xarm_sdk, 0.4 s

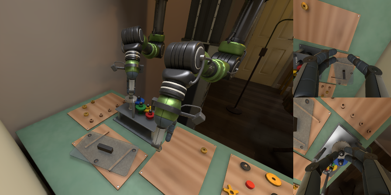R 465 -91 151, 1 -5 -100, -72 -69 3, 13, tips 0 -17 146, 12 14 146, -12 13 146. L 608 163 152, 0 0 -100, 98 18 0, 26, tips 0 22 145, 12 -21 147, -12 -21 147. Base. Camera 853 271 459, -69 -49 -53, -61 79 6
right.set_servo_cartesian([465.1, -91.0, 150.9, 178.1, -2.4, -46.1])
right.set_gripper_position(90)
right.move_thumb(0.0, -17.0, 145.7)
right.move_index(11.5, 13.7, 146.0)
right.move_middle(-11.5, 13.1, 146.3)
left.set_servo_cartesian([608.0, 162.7, 151.7, 180.0, 0.2, 100.1])
left.set_gripper_position(177)
left.move_thumb(0.0, 22.1, 145.3)
left.move_index(11.5, -21.3, 146.5)
left.move_middle(-11.5, -21.1, 146.6)
base.move(0.0, 0.0, 0.0)

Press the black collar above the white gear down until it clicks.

right.set_servo_cartesian([464.8, -90.1, 162.2, 178.6, -1.9, -46.1])
right.set_gripper_position(91)
right.move_thumb(0.0, -16.8, 145.7)
right.move_index(11.5, 14.7, 146.1)
right.move_middle(-11.5, 14.0, 146.6)
left.move_thumb(0.0, 22.6, 145.1)
left.move_index(11.5, -21.0, 146.5)
left.move_middle(-11.5, -21.0, 146.5)
